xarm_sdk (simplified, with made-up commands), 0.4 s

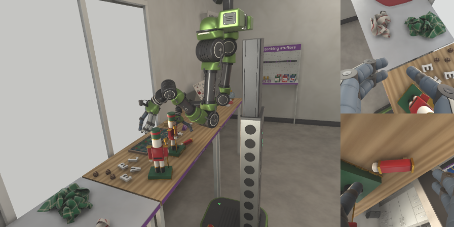R 393 -37 943, -47 16 -87, -60 -78 18, 115, tips 0 -67 145, 12 65 147, -12 65 147. L 332 580 1226, 29 50 -82, 86 -51 0, 30, tips 0 24 146, 12 -23 147, -12 -23 147. Base. Camera -261 1380 1597, 45 -84 -30, -89 -45 -9
right.set_servo_cartesian([393.2, -36.8, 943.1, 168.1, 27.7, -43.5])
right.set_gripper_position(773)
right.move_thumb(0.0, -66.7, 145.1)
right.move_index(11.5, 64.9, 146.9)
right.move_middle(-11.5, 65.2, 146.9)
left.set_servo_cartesian([331.6, 580.0, 1226.0, -179.9, -35.1, 59.6])
left.set_gripper_position(201)
left.move_thumb(0.0, 23.9, 145.7)
left.move_index(11.5, -23.2, 146.8)
left.move_middle(-11.5, -22.7, 146.9)
base.move(0.0, 0.0, 0.0)

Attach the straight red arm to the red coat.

right.set_servo_cartesian([389.2, -29.8, 933.7, 166.3, 29.4, -46.1])
right.set_gripper_position(772)
right.move_thumb(0.0, -66.5, 145.2)
right.move_index(11.5, 64.6, 147.0)
right.move_middle(-11.5, 64.9, 146.9)
left.set_servo_cartesian([331.5, 580.0, 1226.0, -179.9, -35.1, 59.6])
left.set_gripper_position(203)
left.move_thumb(0.0, 24.2, 145.8)
left.move_index(11.5, -22.9, 146.8)
left.move_middle(-11.5, -22.6, 147.0)
base.move(0.2, 0.1, 0.0)
